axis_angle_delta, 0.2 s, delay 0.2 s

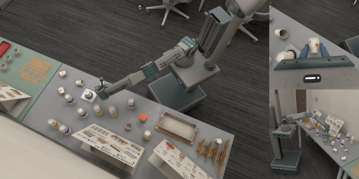R 704 -139 65, -10 -65 -76, -97 24 -8, 39. Base. Camera 743 577 1443, -16 -37 -91, -88 48 -4

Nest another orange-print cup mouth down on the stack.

position: 1.8 -0.2 4.8; rotation: -0.02 -0.94 -0.34 27.8; gripper: 3.8
base: 0.0 0.0 0.0
